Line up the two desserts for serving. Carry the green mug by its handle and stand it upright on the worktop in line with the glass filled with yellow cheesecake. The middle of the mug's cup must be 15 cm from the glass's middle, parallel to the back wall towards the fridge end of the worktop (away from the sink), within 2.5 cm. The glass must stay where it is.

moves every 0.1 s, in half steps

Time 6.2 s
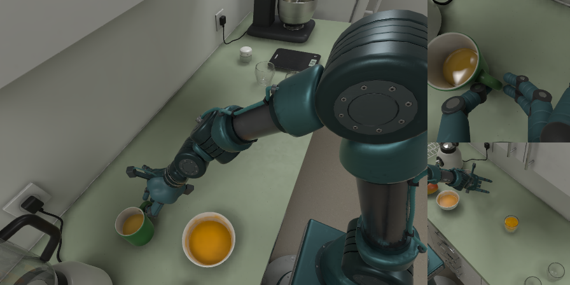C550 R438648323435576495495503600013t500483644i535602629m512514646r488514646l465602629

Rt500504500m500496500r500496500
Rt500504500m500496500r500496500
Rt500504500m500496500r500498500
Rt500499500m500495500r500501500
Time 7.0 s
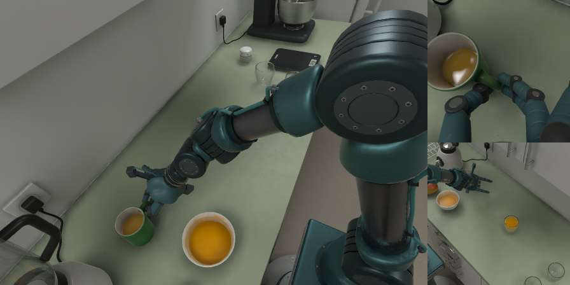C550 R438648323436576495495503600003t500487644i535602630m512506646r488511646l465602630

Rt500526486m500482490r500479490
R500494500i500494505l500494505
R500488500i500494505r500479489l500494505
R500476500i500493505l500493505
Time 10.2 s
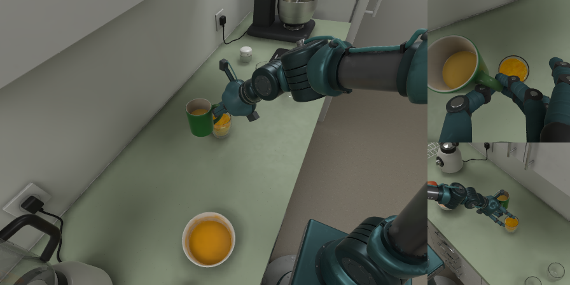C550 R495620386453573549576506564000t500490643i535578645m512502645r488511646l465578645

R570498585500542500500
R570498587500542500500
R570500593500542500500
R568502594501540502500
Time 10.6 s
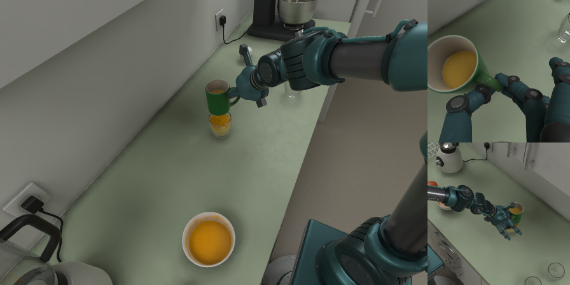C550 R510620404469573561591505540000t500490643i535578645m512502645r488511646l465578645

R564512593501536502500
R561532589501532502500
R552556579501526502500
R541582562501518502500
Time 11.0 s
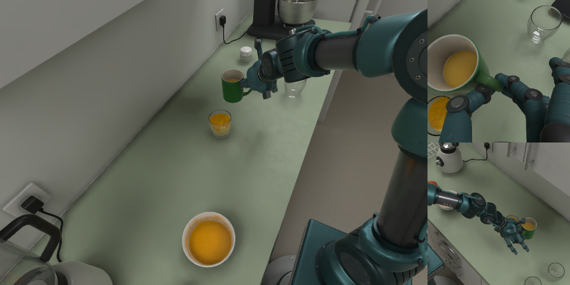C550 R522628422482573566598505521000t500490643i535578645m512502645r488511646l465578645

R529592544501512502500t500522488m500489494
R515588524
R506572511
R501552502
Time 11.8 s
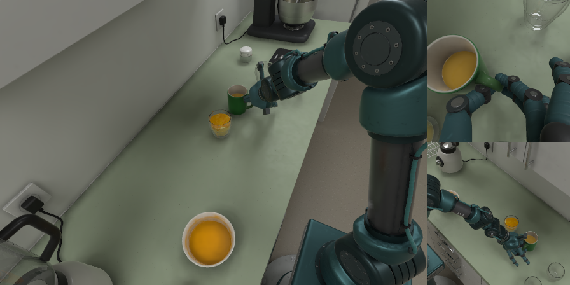C550 R525649426485573567598505517000t500490643i535578645m512502645r488511646l465578645

hold
hold
R500500500503500500500t500517492m500492496r500482492
Rt500506498m500497499r500494498
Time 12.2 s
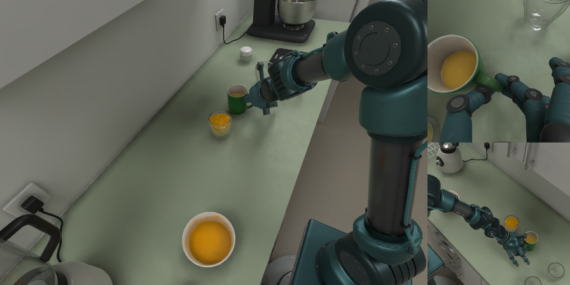C550 R525649427485572567598504517000t500489643i535578645m512502645r488510645l465578645

Rt500500499m500501500r500500501
Rt500500499r500501500
Rt500500499m500501499r500501500
Rt500500499
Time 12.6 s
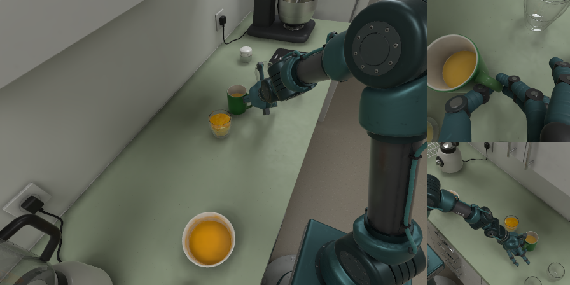C550 R525649426485572567598505517003t500487643i535578645m512504645r488513646l465578645

Rt500498500m500503500r500503500
Rt500497500m500504500r500504500
Rm500504500
Rt500498499r500501500
Rt500498500i500508496m500504501l500508496
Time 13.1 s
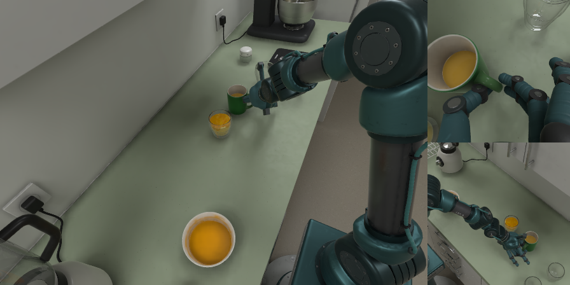C550 R525649426485572567598505517009t500485643i535578645m512508645r488516646l465578645

R502498496t500494500i500514492m500510501r500503500l500514492
R502492493t500492501i500514492m500512501r500505500l500514492
R504484486t500494501i500513491l500513491
R506476479t500498501i500512492m500504501r500501501l500512492
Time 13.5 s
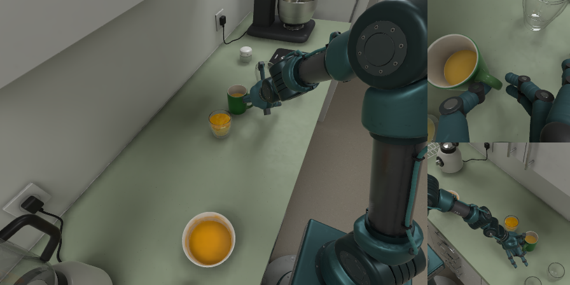C550 R525647425485572568598505517022t500479644i535592637m512518646r488520646l465592637

R507468471t500496501i500510493m500504501r500503501l500509493
R507460465t500493500m500507500r500506500l500506495
R509448461t500490500i500502498m500510500r500509500
R510436458t500488500i500501499m500511500r500511500
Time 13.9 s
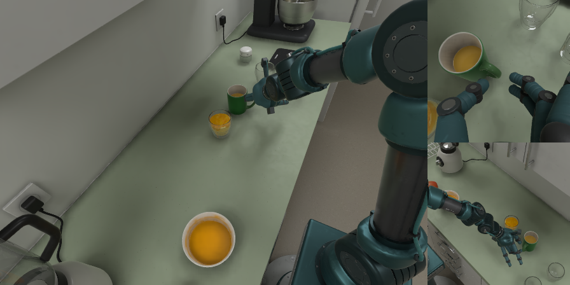C550 R527639418485572568598505517033t500474644i535601631m512525647r488525647l465601630

R508426462t500488500i500503497m500511500r500511500l500501499
R506428469
R505444481m500504500
R503462487
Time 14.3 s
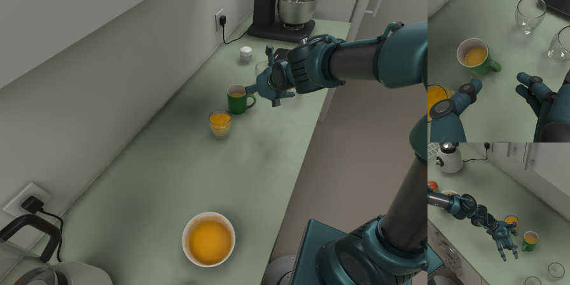C550 R528626412485572568598505517053t500464644i535600631m512535647r488535647l465602629

hold
hold
R501500502
hold
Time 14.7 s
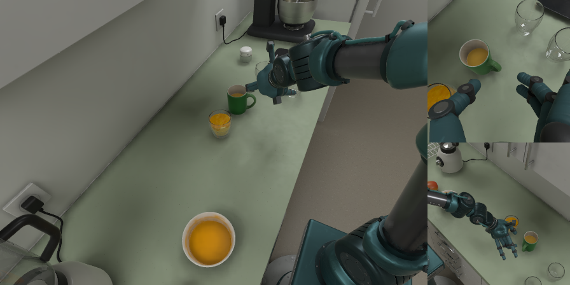C550 R529624411485572567598505517055t500463644i535600631m512536647r488536647l465602629

hold
hold
hold
hold
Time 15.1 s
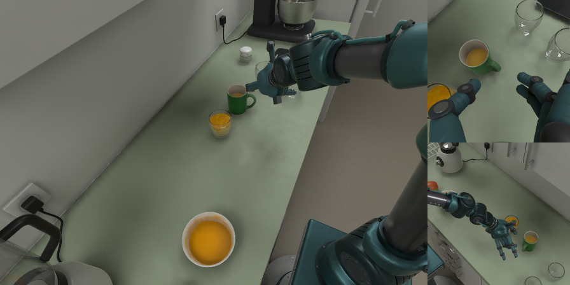C550 R529624411485572567598505517055t500463644i535600631m512536647r488536647l465602629

hold
hold
hold
hold
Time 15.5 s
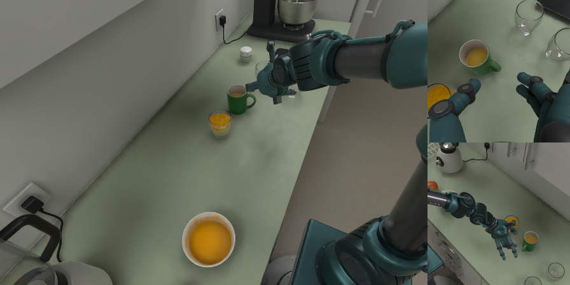C550 R529624411485572567598505517055t500463644i535600631m512536647r488536647l465602629

done
